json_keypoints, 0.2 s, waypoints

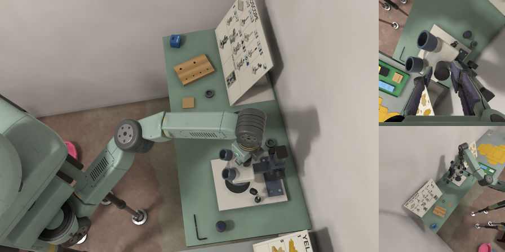R 608 463 281, 1 1 -100, 31 95 1, 42. Base. Camera 730 127 1295, -30 30 -90, 84 54 -10
{"arm": {"points": [607.1, 462.7, 401.1, 598.9, 433.8, 280.9, 617.8, 493.0, 281.4]}, "base": [0.0, 0.0, 0.000]}

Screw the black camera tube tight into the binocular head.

{"arm": {"points": [606.9, 462.7, 400.4, 601.7, 444.7, 280.2, 613.9, 483.0, 280.6]}, "base": [-0.1, -0.1, -0.001]}
